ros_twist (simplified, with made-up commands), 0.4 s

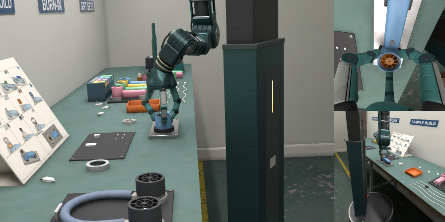R 112 183 55, 0 1 -100, -99 -15 0, 43, tips 0 -30 151, 25 15 151, -26 15 151. Base. Camera -670 1327 379, 54 -81 -21, -84 -55 -5

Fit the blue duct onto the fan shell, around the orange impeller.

twist: {linear: {x: -0.001, y: 0.000, z: -0.022}, angular: {x: 0.00, y: -0.01, z: 0.00}}
gripper: {position: 0.028}
thumb: {thumb_x: 0.000, thumb_y: 0.000, thumb_z: 0.000}
index: {index_x: 0.000, index_y: 0.000, index_z: 0.000}
middle: {middle_x: 0.000, middle_y: 0.000, middle_z: 0.000}
cmd_vel: {linear: {x: 0.000, y: 0.000}, angular: {z: 0.000}}
